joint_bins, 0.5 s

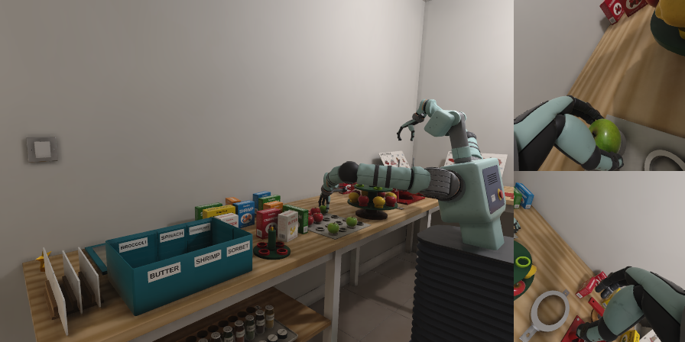R joints 127 94 -60 105 143 -124 86, 454 -300 413, 0 0 -100, 100 0 0, 51, tips 12 7 104, 18 71 105, 4 71 105. L joints 98 55 -91 81 94 -44 37, 667 141 36, 0 0 -100, -87 49 0, 49, tips 13 -6 104, 18 -67 106, 4 -68 106. Torso joints 155. Base. Camera -306 1463 479, 75 -64 -15, -65 -76 1

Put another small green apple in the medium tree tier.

128 128 128 128 128 128 128 163 128 128 128 128 128 128 128 128 128 128 128 128 128 128 128 128 97 129 117 127 128 133 126 128 132 127 128 128 128 128
